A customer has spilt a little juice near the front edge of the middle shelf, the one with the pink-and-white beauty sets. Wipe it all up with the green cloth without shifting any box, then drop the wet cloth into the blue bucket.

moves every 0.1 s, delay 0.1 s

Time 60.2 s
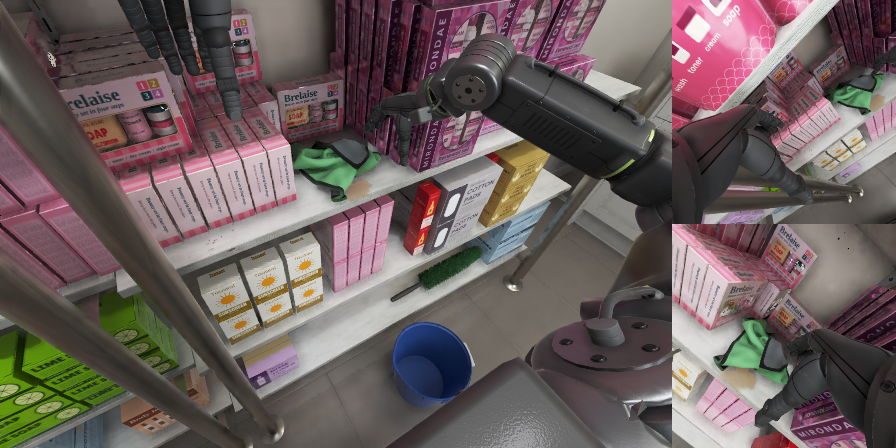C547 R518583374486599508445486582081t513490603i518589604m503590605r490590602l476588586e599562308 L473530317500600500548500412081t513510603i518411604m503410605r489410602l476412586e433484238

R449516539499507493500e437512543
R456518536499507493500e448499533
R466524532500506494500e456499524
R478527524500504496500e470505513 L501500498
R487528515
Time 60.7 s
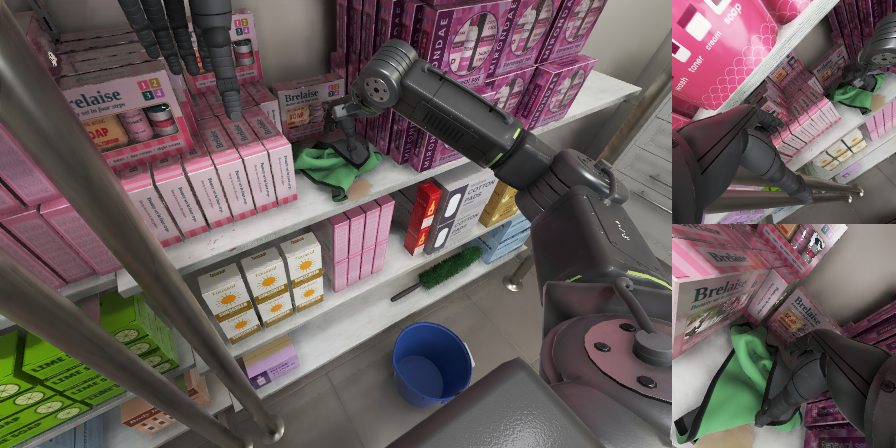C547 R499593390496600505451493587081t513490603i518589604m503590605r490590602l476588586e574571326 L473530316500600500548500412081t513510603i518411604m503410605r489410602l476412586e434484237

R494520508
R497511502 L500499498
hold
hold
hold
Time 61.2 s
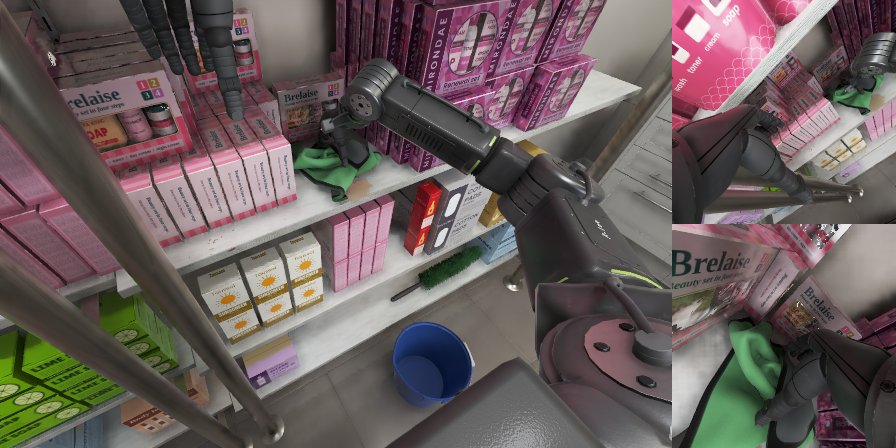C547 R497599394497600506452494588081t513490603i518589604m503590605r490590602l476588586e569574327 L473530316500600500548500412081t513510603i518411604m503410605r489410602l476412586e434484237

hold
hold
hold
R500498497
hold
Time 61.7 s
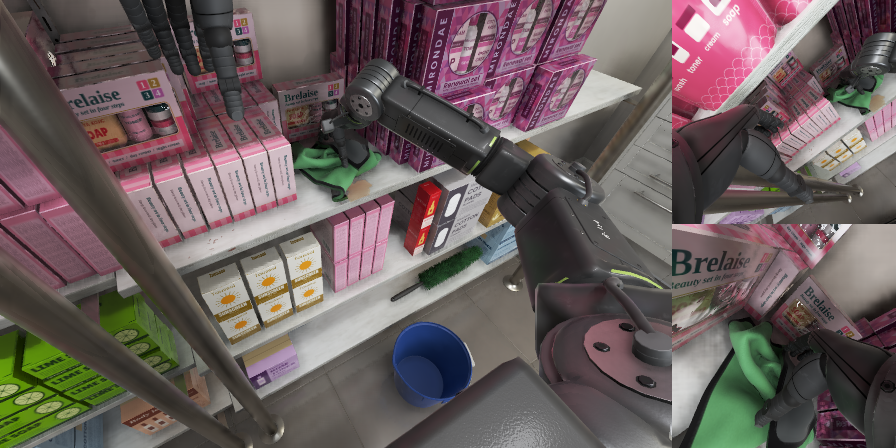C547 R497599394497600506452493588081t513490603i518589604m503590605r490590602l476588586e569574327 L473530316500600500548500412081t513510603i518411604m503410605r489410602l476412586e434484237

hold
hold
hold
R500500499
R500502499
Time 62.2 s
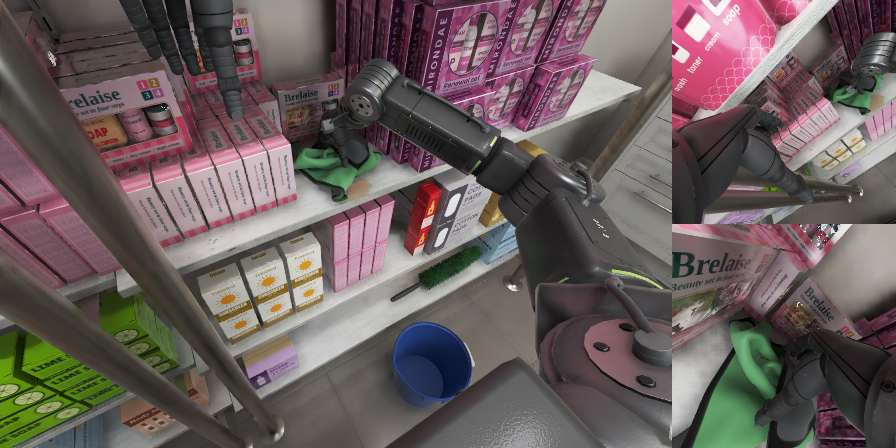C547 R497599393497600506452493588081t513490603i518589604m503590605r490590602l476588586e569574327 L473530316500600500548500412081t513510603i518411604m503410605r489410602l476412586e434484237

R500505499
R500506498
R499506498
R499506498
R499506499
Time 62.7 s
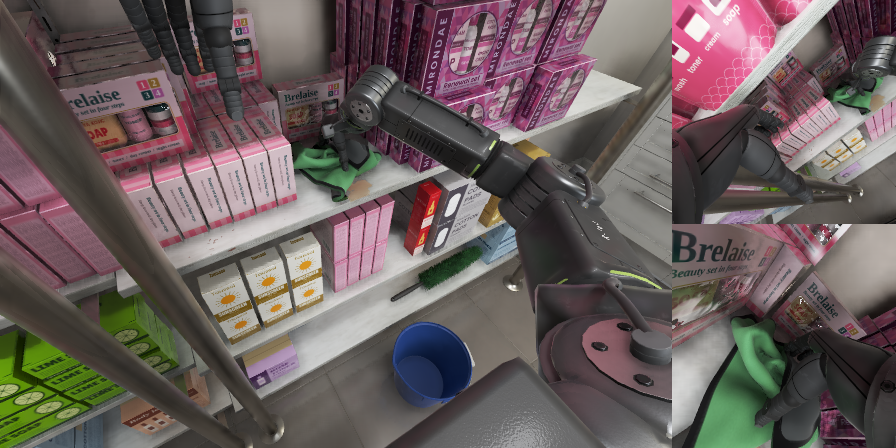C547 R497602393497600506452494588081t513490603i518589604m503590605r490590602l476588586e569575327 L473530316500600500548500412081t513510603i518411604m503410605r489410602l476412586e434484237

R500506499
R500506499
R500506498
R500506498
R499506498
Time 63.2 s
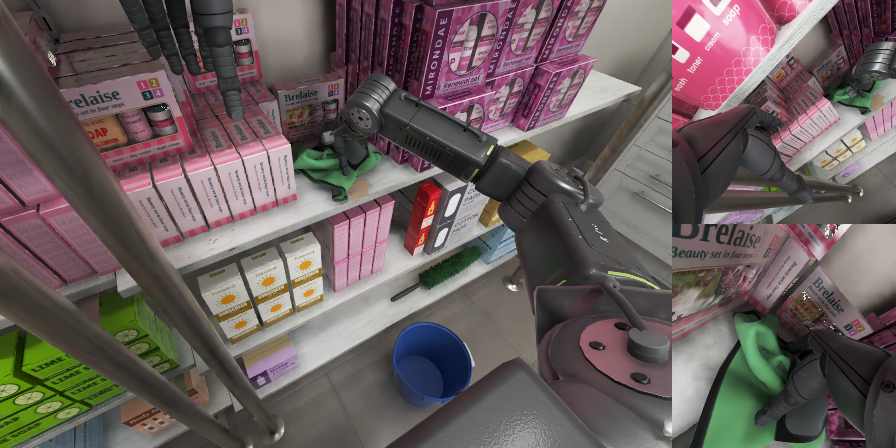C547 R497605393497600506452494588081t513490603i518589604m503590605r490590602l476588586e570576326 L473530316500600500548500412081t513510603i518411604m503410605r489410602l476412586e434484237

R499506499
R499506499
R500499499
hold
hold
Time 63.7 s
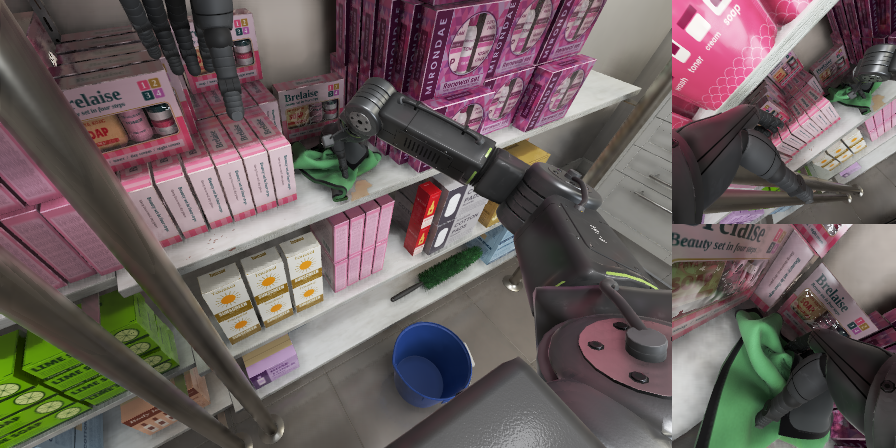C547 R497606394497600505452494588081t512489603i518589604m503590605r490590602l476588586e569576327 L473530317500600500548500412081t513510603i518411604m503410605r489410602l476412586e434484238

hold
Rt501501500
hold
Rt501502501i500499500m500499500r500499500l500499500
R499500498t500507502i500495501m500495500r500495500l500497502
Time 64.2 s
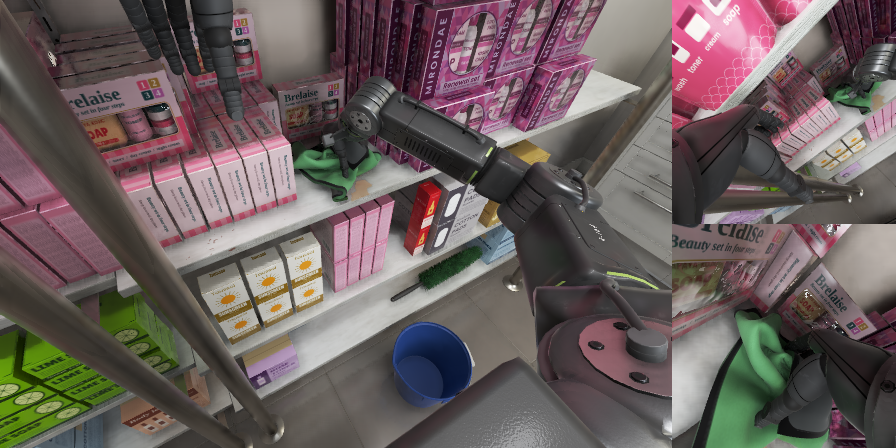C547 R497606394497600505452494588081t512489603i518589604m503590605r490590602l476588586e569576326 L473530316500600500548500412081t513510603i518411604m503410605r489410602l476412586e434484238

R499500497t500511502i500494501
R500501497t500509501i500493501m500495500r500495500
R500501497t500507501i500494500m500495500r500495500l500497501
R500501497t501506500i500495500m500495500r500495500l500496502
R500500497t501507501i500496500m500495500r500495500l500498501
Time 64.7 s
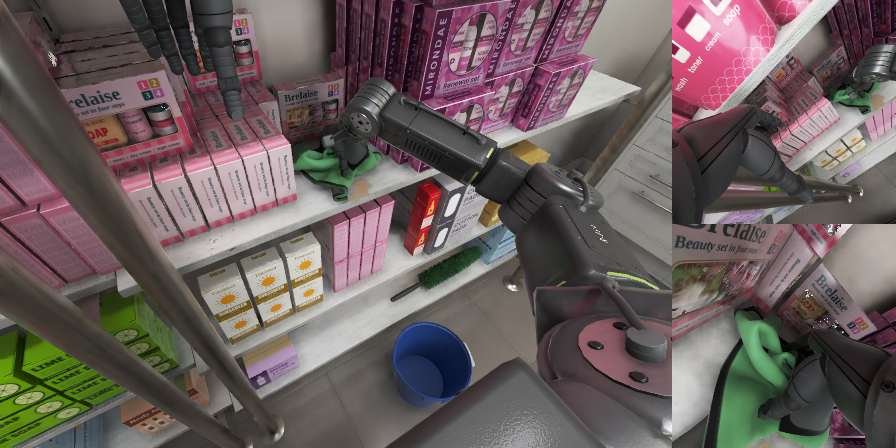C547 R497606393497600505452494588071t512497604i518579605m503581605r490581602l476583588e570576326 L473530317500600500548500412081t513510603i518411604m503410605r489410602l476412586e434484238

R500501497i500495500m500495500r500495500l500499501
R500501497t501507500i500495500m500495500r500495500l500498501
R500501496i500495500m500495500r500495500
Ri500495500m500495500r500495500l501496502
R500501496t500507500i500495500m500495500r500495500l501496502
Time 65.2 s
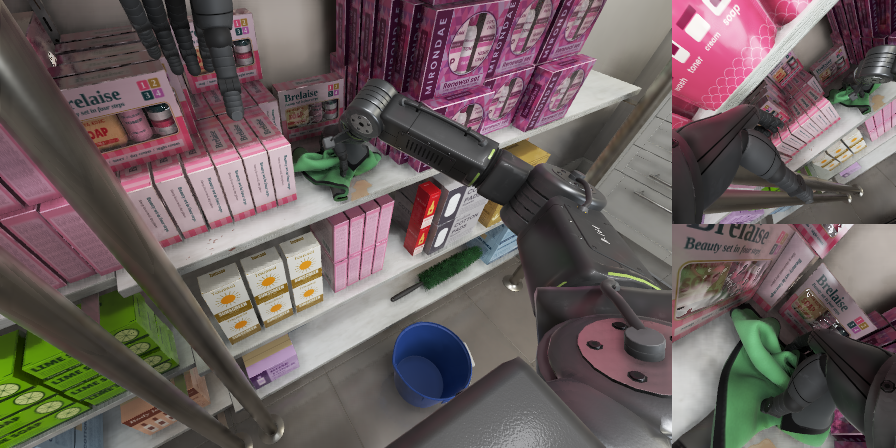C547 R497606392497600506452494588059t512502604i518573605m504574605r490574602l476580590e570577326 L473530317500600500548500412081t513510603i518411604m503410605r489410602l476412586e434484238

R500501496t501507501i500495500m500495500r500495500l500496502
R500501496t501507501i500495500m500495500r500495500l500496501
R500501496t501506500i500495500m500495500r500495500l500495501
R500501496t501505500i500495500m500495500r500495500l500495500
R500501496t501505500i500495500m500495500r500495500l500496500
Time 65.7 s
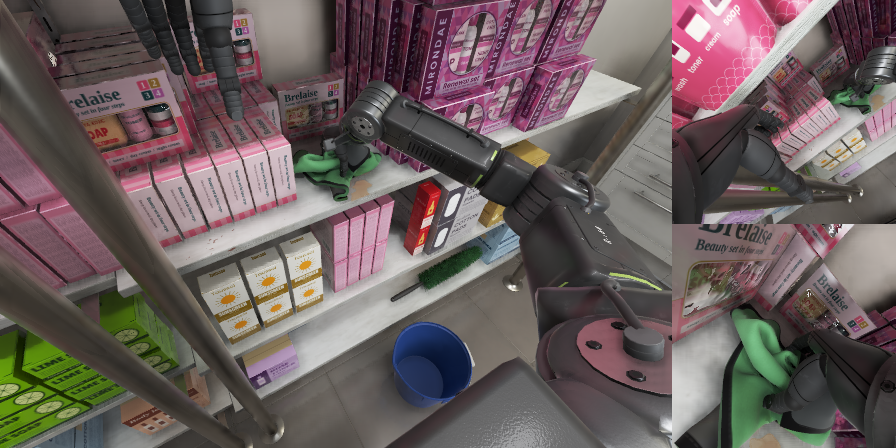C547 R498607391497600506452494588047t511507604i518566605m504567605r490567602l477572592e571577326 L473530317500600500548500412081t513510603i518411604m503410605r489410602l476412586e434484238

R499501496t501506500i500495500m500495500r500495500l500496500
R499501495i500495500m500495500r500495500l500496500
R500501495t502506500i500494500m500495500r500495500l500496500
R500501495i500494500m500495500r500495500l500496500
R500501495t502506501i500494500m500494500r500494500l500496500
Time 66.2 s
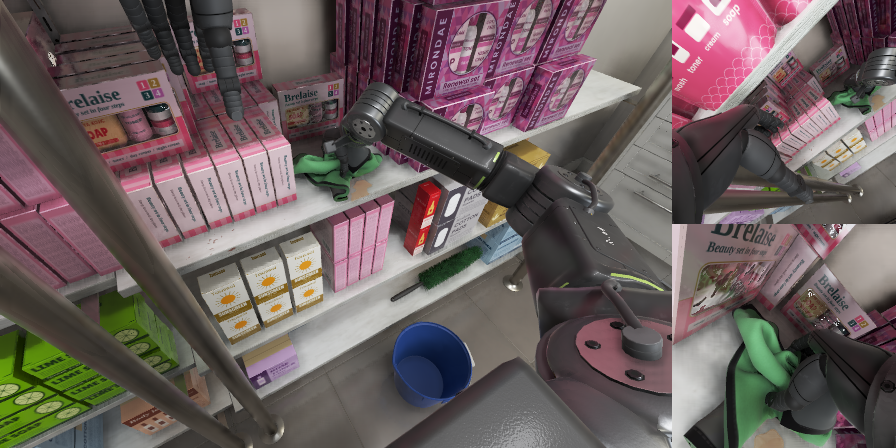C547 R498607390497600506452494587037t511510604i518560606m504560606r490561602l477566592e572577325 L473530317500600500548500412081t513510603i518411604m503410605r489410602l476412586e434484238

R500501495i500493500m500494500r500494500l500496500
R500501494t502506500i500492499m500494499r500494499l500496500
R500501494t502507500i500491499m500493499r500493499l500496500
R501501492t501502500i500491499m500493499r500493499l500495500
R502502489i500494499m500494499l500495500
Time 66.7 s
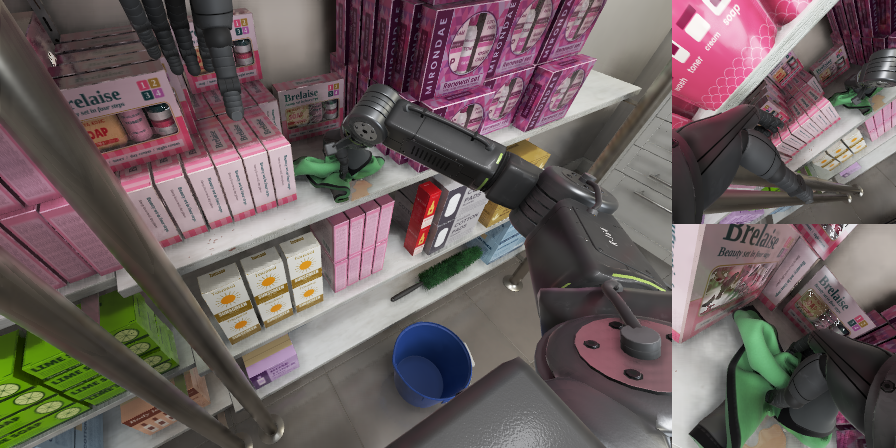C547 R498606388497600506452493588029t511512605i518554606m503554606r489554602l477559592e573577325 L473530316500600500548500412081t513510603i518411604m503410605r489410602l476412586e434484238

R505502484i500498499m500493499r500494500l500495500
R507501480m500493499r500494500l500495500
R510501477m500493499r501493499l500494500
R511501476500501500500t501513499i499493498m500496498r501493499l500492500
R513501478t502527494i499486495m500493496
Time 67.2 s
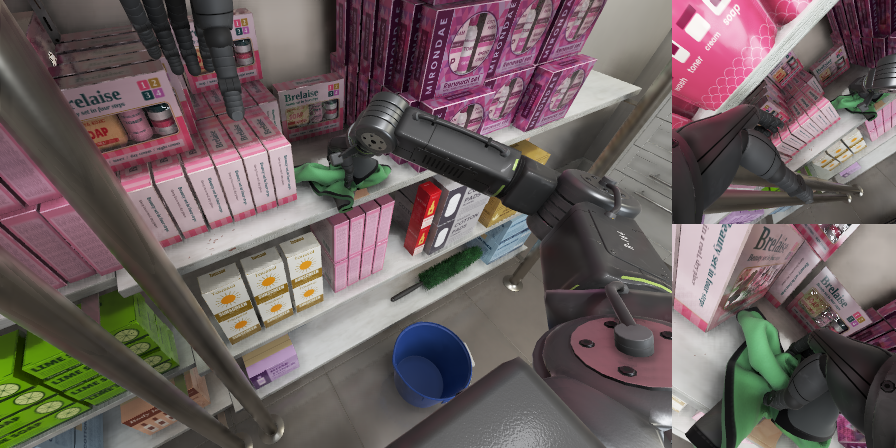C547 R501607381497600506452493588029t513509605i518553606m503549607r489549603l477550592e578576322 L473530316500600500548500412081t513510603i518411604m503410605r489410602l476412586e434484238

R514501481t503539488i499480492m501490495l500496500
R515501488t503539486i499479492m501488495r500495499l501497500
R516501494i498480492m501488495r501492497l501497500
R515501501t504538485i498479491m500486494l501496499
R513501507t504539484i497478490m501486494r501492496l500495499
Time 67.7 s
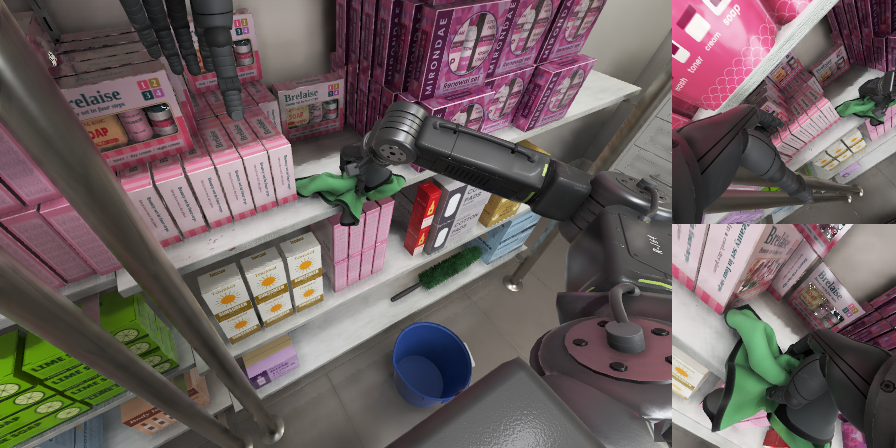C547 R507607376497600506453493588019t513516605i519547605m504548606r489546603l477544592e586573318 L473530317500600500548500412081t513510603i518411604m503410605r489410602l476412586e434484238

R508501512t504540484m501486494
R503501517i498478490m501486494
R497501519t503542483i497478490m500486494l501499500
R491501520t504543483i497477490m502486494
R487501517m499486493
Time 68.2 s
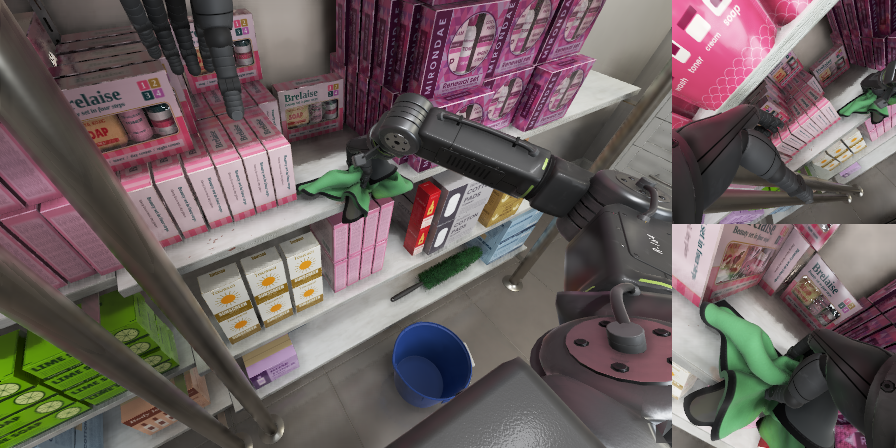C547 R509607382497600505453494588017t513514605i518545606m505544606r489544602l476540592e585573319 L473530317500600500548500412081t513510603i518411604m503410605r489410602l476412586e434484238

R484501512t504545482i497477489m500485493
R483501506i497477488m502485493
R483501500t505547481
R487501497
R492501497i497478488
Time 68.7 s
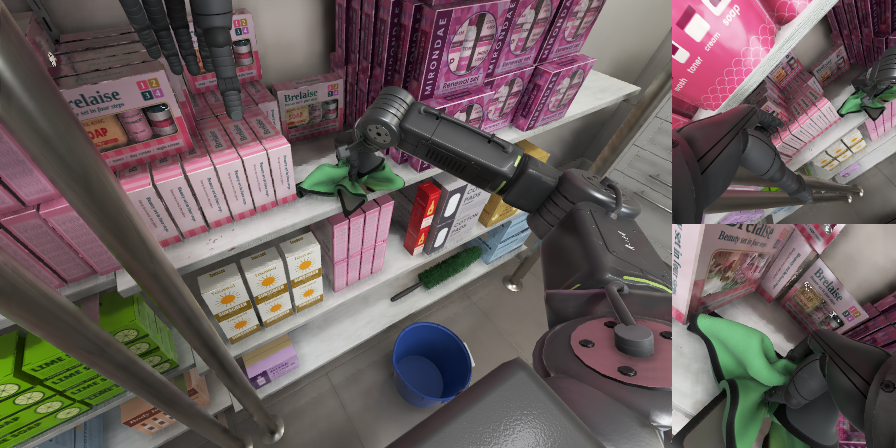C547 R503607386497600505453494588016t513513605i518542605m502542607r489544602l476540592e578576322 L473530317500600500548500412081t513510603i518411604m503410605r489410602l476412586e434484238

hold
hold
hold
R502490494
R505479489
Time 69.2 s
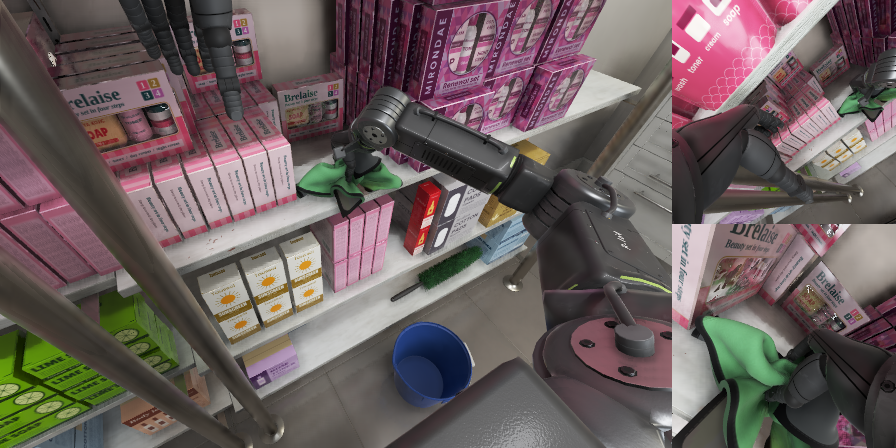C547 R502606385497600506453494588016t513513605i518542606m502542607r489544602l476540592e577576323 L473530317500600500548500412081t513510603i518411604m503410605r489410602l476412586e434484238

R512469481
R520465474501501501500
R530470466
R537478460501502501500
R543491456500502501500
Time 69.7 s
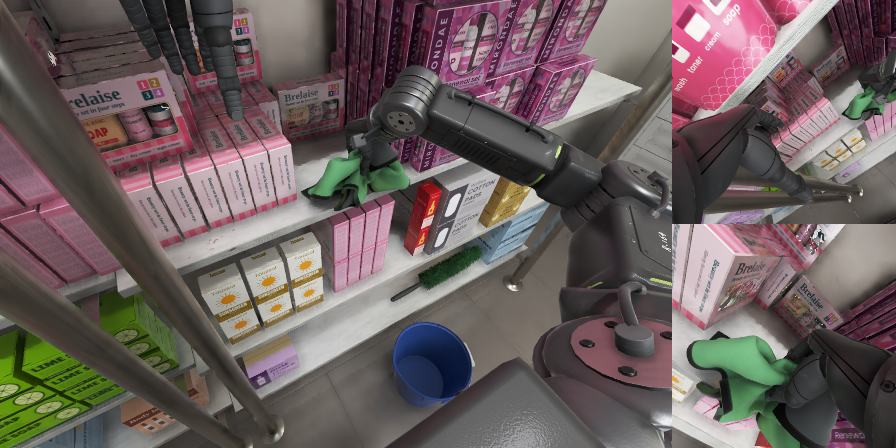C547 R512594374496600507454491588016t513514605i518543606m502542607r489544602l476540592e590568316 L473530316500600500548500412081t513510603i518411604m503410605r489410602l476412586e434484238

R546502455500503501500
R546515458500503501500
R546525463500504501500
R544536471501504501500
R542544479501505501500t505547481
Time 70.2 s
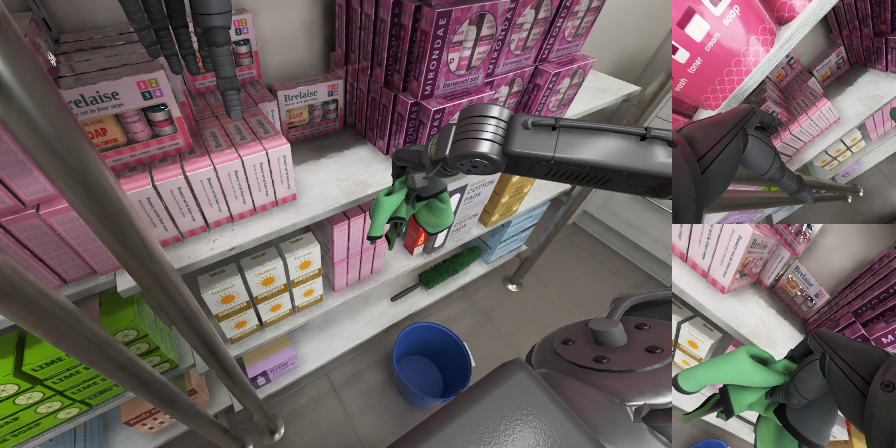C547 R532601357495599509459489590016t512514605i518543606m502542607r489544602l476540592e608545295 L473530317500600500548500412081t513510603i518411604m503410605r489410602l476412586e433484238

R539551486501505500500
R537555491501505500500
R534557496501506500500
R531558500502506500500
R528559503502506499500
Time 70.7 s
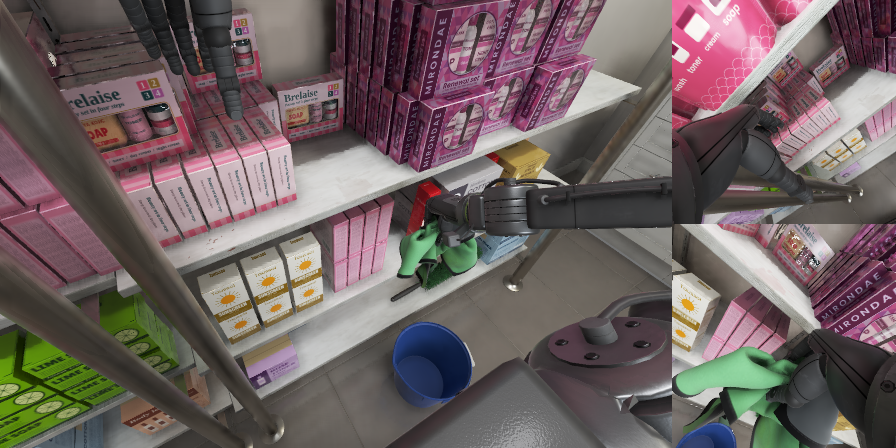C547 R548626354495599512466487593016t511514605i518542606m502543607r489544602l476540592e610543291 L473530317500600500548500412081t513510603i518411604m503410605r489410602l476412586e433484238

R526560505502506499500
R525561506502506499500
R525561507502506499500
R524561507502507499500
R524560507501508498500
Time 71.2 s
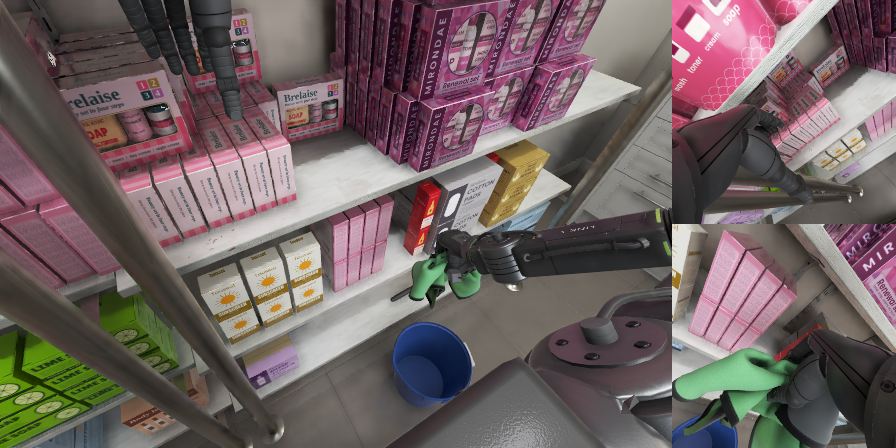C547 R560654357497599514474486596016t510514605i518542606m502543607r489544602l476540592e607557298 L473530317500600500548500412081t513510603i518411604m503410605r489410602l476412586e433484238

R524560506501509498500
R523561504501509498500
R523561503500510498500
R523561502499511498500e477545510
R523561501498512498500e474547508
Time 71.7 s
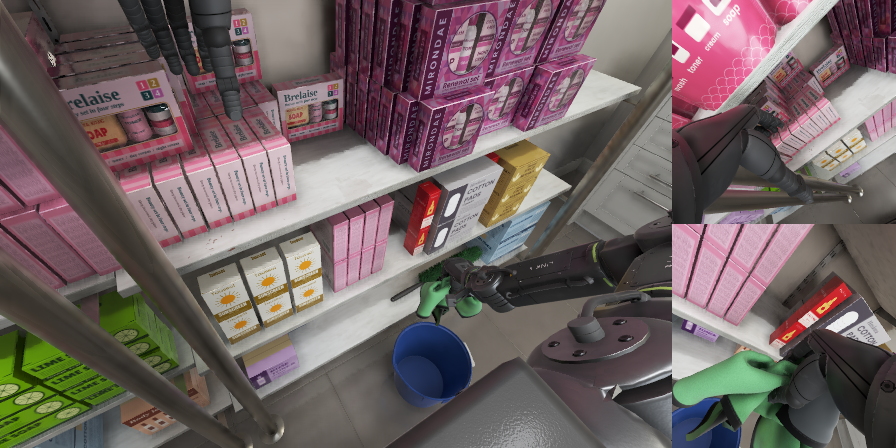C547 R571682359501599513487488598016t508514605i518542605m502543607r489545602l476540592e599576304 L473530317500600500548500412081t513510603i518411604m503410605r489410602l476412586e433484238

R522561501498513498500e471549503
R522560499497514498500e468552499
R522558498496514498500e464553495
R519550496496513498500t510548481e464548493
R514539497497511498500e467541490
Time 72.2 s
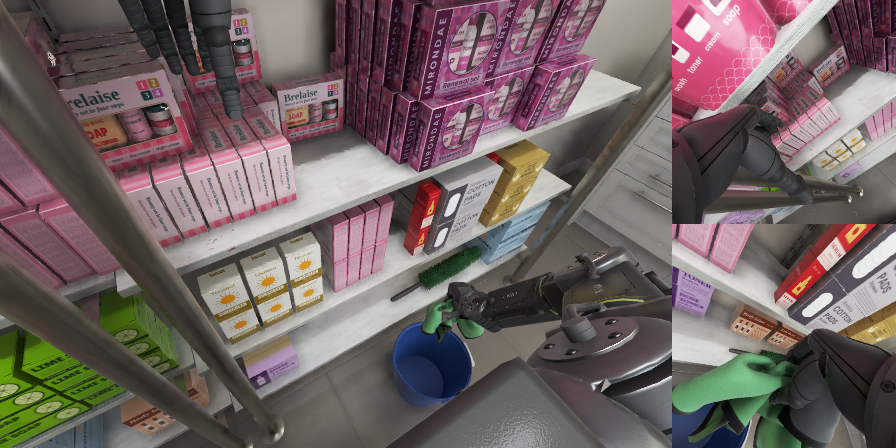C547 R581709358504600506505494600015t506513605i518541605m502542607r489545602l476541592e585598303 L473530317500600500548500412081t513510603i518411604m503410605r489410602l476412586e433484238

R509526498498508499500e474531490
R506516498499506499500e482522491
hold
R502502499
R501500499
